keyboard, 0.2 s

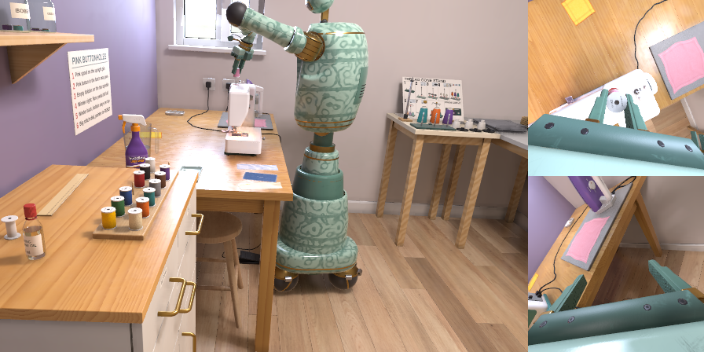R 281 444 2363, -70 49 52, 71 40 58, 110. L -125 176 2059, -28 94 20, 59 1 80, 28. Base. Camera 1278, 2 33 94, 100 -6 0

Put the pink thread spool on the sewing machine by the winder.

L> a1 f22 w1 x5
